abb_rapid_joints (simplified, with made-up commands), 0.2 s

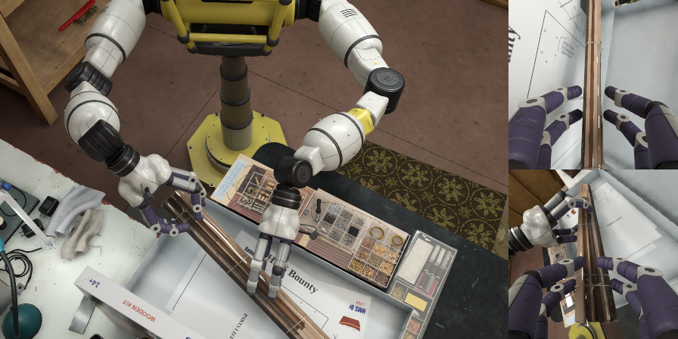R joints 96 11 -50 47 87 -88 96, 973 -45 392, 26 61 -75, 57 -72 -39, 21, tips 29 -28 229, 29 19 227, -29 50 234, -29 -50 234. L joints 97 26 -86 69 -124 47 43, 1141 180 307, 86 -20 -47, 46 -11 88, 49, tips 29 37 234, 29 -37 234, -29 -37 234, -29 37 234. Torso joints 560. Camera 1586 178 1766, -49 -3 -87, -5 100 0
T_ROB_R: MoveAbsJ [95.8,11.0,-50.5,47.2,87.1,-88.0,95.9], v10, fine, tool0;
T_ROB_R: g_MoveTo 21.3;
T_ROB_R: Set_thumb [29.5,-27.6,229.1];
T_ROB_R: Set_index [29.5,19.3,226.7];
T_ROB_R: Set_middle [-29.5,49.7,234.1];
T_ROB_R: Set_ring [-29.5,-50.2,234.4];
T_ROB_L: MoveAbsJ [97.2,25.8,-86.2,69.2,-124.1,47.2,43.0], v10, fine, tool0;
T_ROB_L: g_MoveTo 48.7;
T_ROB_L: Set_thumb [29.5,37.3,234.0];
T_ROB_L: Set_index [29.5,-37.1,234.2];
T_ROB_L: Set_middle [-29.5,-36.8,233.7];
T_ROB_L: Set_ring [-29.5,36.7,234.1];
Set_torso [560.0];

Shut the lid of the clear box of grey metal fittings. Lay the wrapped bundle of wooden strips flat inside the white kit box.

T_ROB_R: MoveAbsJ [95.8,11.1,-50.5,47.3,87.0,-88.0,96.3], v10, fine, tool0;
T_ROB_R: g_MoveTo 10.1;
T_ROB_R: Set_thumb [29.5,-22.6,227.3];
T_ROB_R: Set_index [29.5,13.1,224.5];
T_ROB_R: Set_middle [-29.5,10.7,223.1];
T_ROB_R: Set_ring [-29.5,-10.2,222.4];
T_ROB_L: MoveAbsJ [97.2,25.8,-86.2,69.3,-124.1,47.2,43.1], v10, fine, tool0;
T_ROB_L: g_MoveTo 67.4;
T_ROB_L: Set_thumb [29.5,46.8,233.9];
T_ROB_L: Set_index [29.5,-46.1,234.2];
T_ROB_L: Set_middle [-29.5,-47.2,233.7];
T_ROB_L: Set_ring [-29.5,47.1,234.0];
